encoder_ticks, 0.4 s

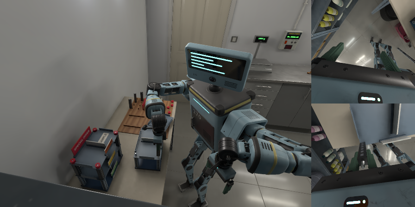R joints 111 3 -94 83 -80 87 108, 436 60 241, -1 1 -100, -47 -88 0, 21. L joints 24 109 3 131 114 -88 40, 286 392 317, 0 0 -100, 0 -100 0, 110. Torso joints 496. Base. Camera 694 671 1032, -30 -76 -58, -93 37 0
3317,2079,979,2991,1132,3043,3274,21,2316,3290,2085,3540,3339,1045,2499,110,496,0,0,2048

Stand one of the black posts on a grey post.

3312,2081,976,2995,1127,3038,3277,0,2316,3290,2085,3540,3339,1045,2499,110,496,0,0,2048
